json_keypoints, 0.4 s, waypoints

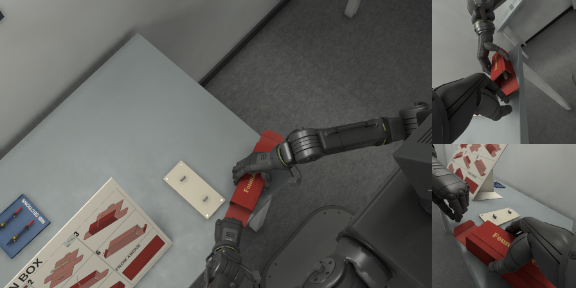R 363 81 33, -14 39 -91, 88 47 6, 59, tips 13 4 105, 17 77 105, 3 75 105, -11 73 102, -23 73 91. L 320 207 27, 18 -5 -98, -49 86 -13, 0, tips 12 -30 104, 14 -46 104, 5 -36 55, -9 -34 49, -18 -34 44. Base. Camera 162 405 1467, 23 -23 -95, -74 -68 -1
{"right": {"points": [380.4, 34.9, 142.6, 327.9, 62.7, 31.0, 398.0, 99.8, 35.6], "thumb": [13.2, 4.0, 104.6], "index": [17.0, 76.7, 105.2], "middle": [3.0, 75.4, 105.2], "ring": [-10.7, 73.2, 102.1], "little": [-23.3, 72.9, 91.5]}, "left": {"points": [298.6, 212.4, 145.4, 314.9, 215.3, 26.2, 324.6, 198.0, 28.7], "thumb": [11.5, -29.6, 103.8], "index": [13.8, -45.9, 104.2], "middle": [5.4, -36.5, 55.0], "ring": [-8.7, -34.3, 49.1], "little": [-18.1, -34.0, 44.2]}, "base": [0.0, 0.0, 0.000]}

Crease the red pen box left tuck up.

{"right": {"points": [380.7, 34.3, 140.9, 334.6, 65.9, 29.8, 392.0, 95.9, 33.5], "thumb": [14.3, 16.9, 104.5], "index": [17.5, 68.0, 106.0], "middle": [3.0, 73.3, 105.2], "ring": [-10.4, 71.6, 101.9], "little": [-23.4, 73.0, 91.3]}, "left": {"points": [301.9, 200.0, 137.7, 316.9, 207.6, 18.4, 327.5, 188.6, 20.5], "thumb": [12.1, -28.6, 104.8], "index": [13.3, -49.6, 105.4], "middle": [5.4, -36.2, 60.3], "ring": [-8.7, -34.3, 53.5], "little": [-17.4, -33.1, 47.9]}}
